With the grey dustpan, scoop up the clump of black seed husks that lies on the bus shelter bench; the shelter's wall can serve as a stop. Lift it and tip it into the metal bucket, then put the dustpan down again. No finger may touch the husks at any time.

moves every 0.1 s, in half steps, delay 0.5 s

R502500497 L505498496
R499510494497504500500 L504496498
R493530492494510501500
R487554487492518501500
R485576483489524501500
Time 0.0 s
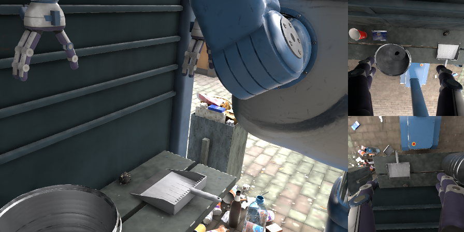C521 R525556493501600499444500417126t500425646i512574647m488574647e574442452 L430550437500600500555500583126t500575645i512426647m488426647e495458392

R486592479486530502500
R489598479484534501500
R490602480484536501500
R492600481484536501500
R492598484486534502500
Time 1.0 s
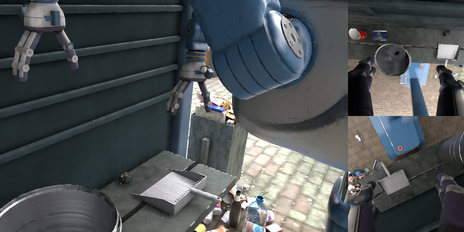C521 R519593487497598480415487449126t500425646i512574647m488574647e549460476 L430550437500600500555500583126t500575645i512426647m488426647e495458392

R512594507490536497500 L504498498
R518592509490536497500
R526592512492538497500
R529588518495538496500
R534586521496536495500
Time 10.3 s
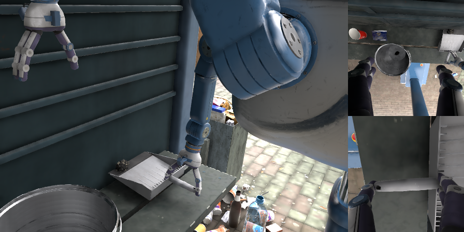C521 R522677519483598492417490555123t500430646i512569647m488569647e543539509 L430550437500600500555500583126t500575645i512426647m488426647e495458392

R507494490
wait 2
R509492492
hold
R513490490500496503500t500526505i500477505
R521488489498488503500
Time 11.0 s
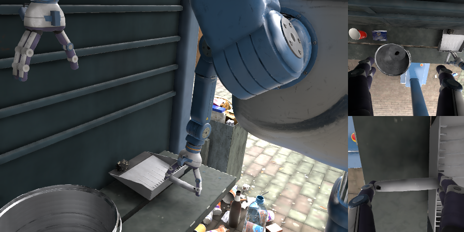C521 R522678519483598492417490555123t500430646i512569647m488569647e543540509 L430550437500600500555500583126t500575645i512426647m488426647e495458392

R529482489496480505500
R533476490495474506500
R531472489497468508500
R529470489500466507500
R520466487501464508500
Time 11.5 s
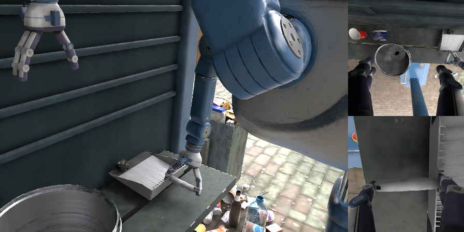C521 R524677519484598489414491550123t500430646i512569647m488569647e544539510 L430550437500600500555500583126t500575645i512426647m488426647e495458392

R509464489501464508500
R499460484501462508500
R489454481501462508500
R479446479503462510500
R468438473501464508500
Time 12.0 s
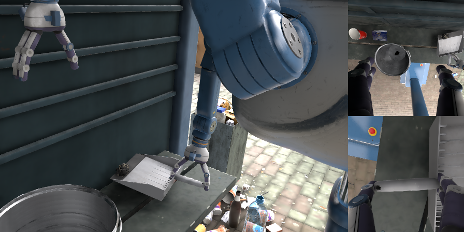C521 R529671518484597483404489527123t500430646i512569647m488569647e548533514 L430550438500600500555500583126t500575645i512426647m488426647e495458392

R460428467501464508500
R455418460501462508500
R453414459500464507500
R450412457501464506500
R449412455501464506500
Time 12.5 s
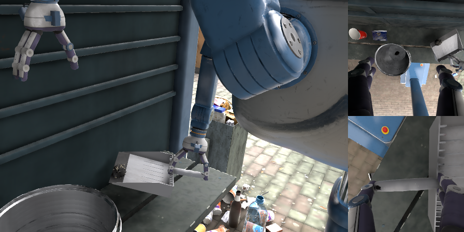C521 R524659514486597478402484493123t500430646i512569647m488569647e546522514 L430550438500600500555500583126t500575645i512426647m488426647e495458392

R450414454501464506500
R449420455502464504500
R444430454503462502500
R440440454504462501500
R437448451506464499500
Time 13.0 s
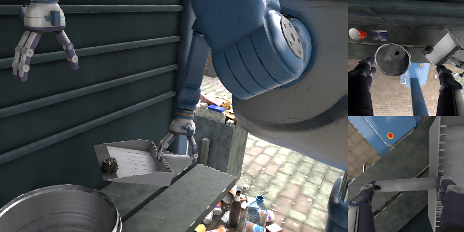C521 R510636503491597476411481458123t500430646i512569647m488569647e538502505 L430550437500600500555500583126t500575645i512426647m488426647e495458392

R439454448505466496500
R437452444505464494500
R445448450503470487500
R461442462500482477500
R474438478496492469500
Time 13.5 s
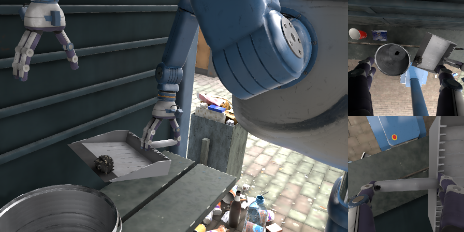C521 R495620492501598480429486431123t500430646i512569647m488569647e529490484 L430550437500600500555500583126t500575645i512426647m488426647e495458392

R480438487497498465500
R483442489497500465500
R483442489497500465500
R483446489497500468500
R485452491498500470500
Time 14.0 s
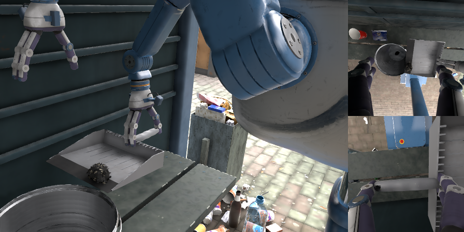C521 R484608484521597485442500419123t500430646i512569647m488569647e523489466 L430550437500600500555500583126t500575645i512426647m488426647e495458392

R491462488498500473500
R503468490497500478500
R515478491497502485500
R526490490
hold
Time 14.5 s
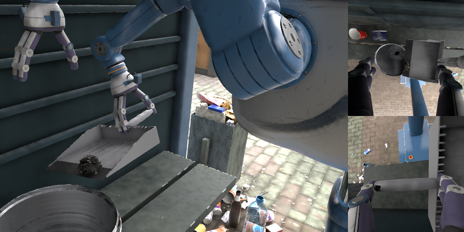C521 R478594483552584485445519419123t500430646i512569647m488569647e520501468 L430550437500600500555500583126t500575645i512426647m488426647e495458392

R529500489
hold
hold
hold
R535512504498506499500
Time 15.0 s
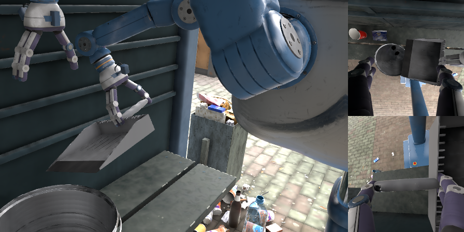C521 R476590483558580485446524419123t500430646i512569647m488569647e518511469 L430550437500600500555500583126t500575645i512426647m488426647e495458392

R543522520500514500500
R553532533499524502500
R564542539499530504500
R575550540500534507500
R578552537500536507500
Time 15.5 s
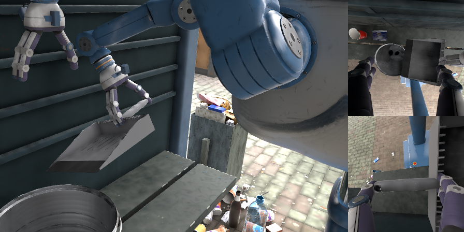C521 R477591483557580484444524420123t500430646i512569647m488569647e518510470 L430550437500600500555500583126t500575645i512426647m488426647e495458392

R573552536502538507500
R567554534504538508500
R564558529505536509500
R560560524505536509500
R558564520505536509500
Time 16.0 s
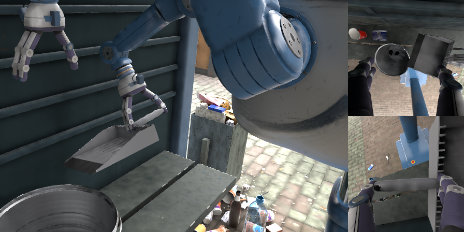C521 R492604495547583469422522442123t500430646i512569647m488569647e523503481 L430550437500600500555500583126t500575645i512426647m488426647e495458392

R558566517507536508500
R559570512507538508500
R557572511507538510500
R554574509507536510500
R554574509507536510500
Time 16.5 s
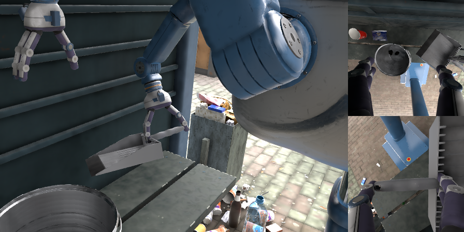C521 R506619501531587461407520469123t500430646i512569647m488569647e531502495 L430550437500600500555500583126t500575645i512426647m488426647e495458392

R554576509510538510500
R553574510510536510500
R553572510511536509500
R555574514512536507500i500476505
R555572517516536505500
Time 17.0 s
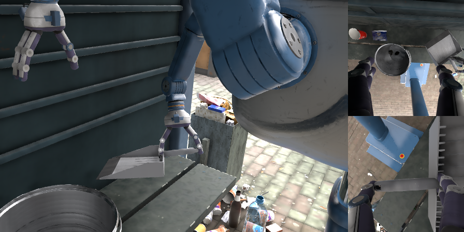C521 R519639504512590459401515503123t500430646i512569647m488569647e539510507 L430550437500600500555500583126t500575645i512426647m488426647e495458392

R558568517519534502500
R558564517520530497500
R553560516519524495500
R543556513516516492500
R531550506512510494500
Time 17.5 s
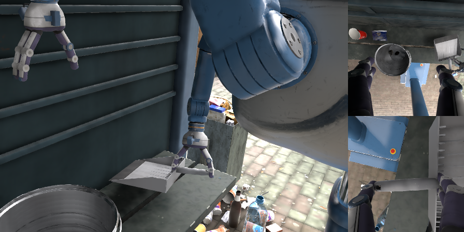C521 R533661509495595469408508539123t500430646i512569647m488569647e547523515 L430550438500600500555500583126t500575645i512426647m488426647e495458392

R518542499
R511530496506502502500
R506514495
hold
hold
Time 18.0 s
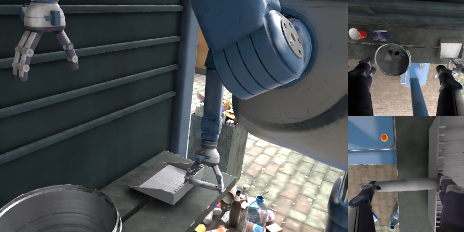C521 R543675513498598480416509554123t500430646i512569647m488569647e549537515 L430550438500600500555500583126t500575645i512426647m488426647e495458392

hold
R510498487498498499500t500519504i500482504m500484504
Rt500506502i500494502m500495502
Rt500499500i500501500m500501500
Rt500497500i500502500m500502500
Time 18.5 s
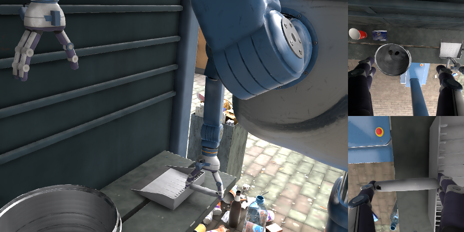C521 R543680514497599483417507556123t500429646i512569647m488569647e549541513 L430550437500600500555500583126t500575645i512426647m488426647e495458392

Ri500501501
hold
R509494489t500501501
R509480492t500502501i500498501m500499501
R508464496i500497501
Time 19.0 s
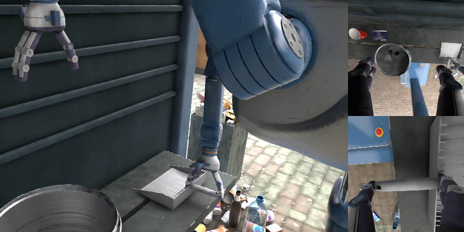C521 R543680514498599483418508557126t500427646i512572647m488572647e549541513 L430550437500600500555500583126t500575645i512426647m488426647e495458392

R506442502
R508430503i500499500m500501500
R506426505t500499499i500502499
R508430506502500501500
R505440506t500498499
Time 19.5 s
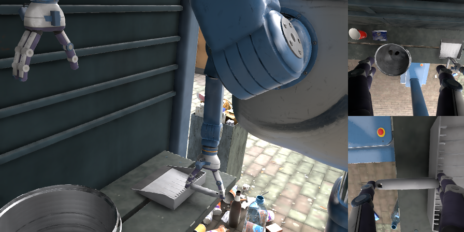C521 R544675515498598482417508555126t500427647i512572648m488572647e549538515 L430550437500600500555500583126t500575645i512426647m488426647e495458392

R504452505
R503474502
Ri500501500
hold
hold
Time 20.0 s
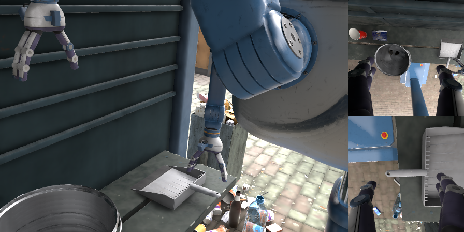C521 R544658518498599483417507555126t500426646i512573647m488574647e555520521 L430550437500600500555500583126t500575645i512426647m488426647e495458392

hold
hold
R506500495
hold
hold
hold
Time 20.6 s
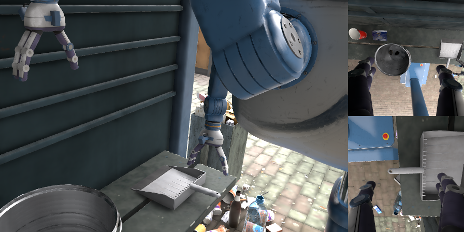C521 R544655518498599483417508555126t500425645i512574647m488574647e557517522 L430550437500600500555500583126t500575645i512426647m488426647e495458392

hold
hold
hold
hold
hold
hold
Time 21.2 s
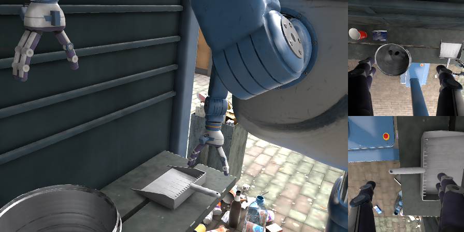C521 R545655518498599483417508555126t500425646i512574647m488574647e557517522 L430550437500600500555500583126t500575645i512426647m488426647e495458392

hold
hold
hold
hold
hold
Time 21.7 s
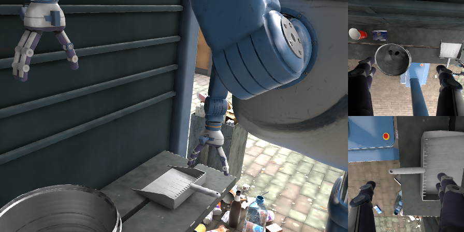C521 R545655518498599483417508555126t500425646i512574647m488574647e557517522 L430550437500600500555500583126t500575645i512426647m488426647e495458392

done
